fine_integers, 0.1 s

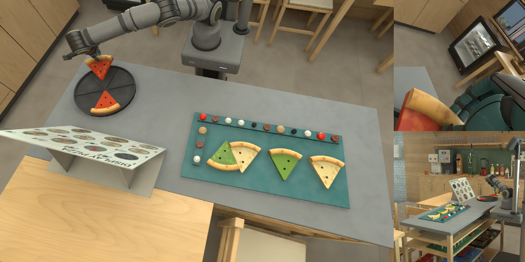R 329 -435 82, -6 -3 -100, -88 -47 7, 13, tips 12 27 104, 18 52 105, 3 52 105. Base. Camera 880 163 763, -40 -11 -91, -24 97 -1
32948,-43526,8239,26440,-15856,-569,1288,1219,2677,10448,1765,5213,10499,313,5236,10470,0,0,0

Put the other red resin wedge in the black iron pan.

32912,-43667,7101,26508,-15896,-504,58,1377,4531,9805,1753,4080,10054,333,4696,10232,1,-8,0
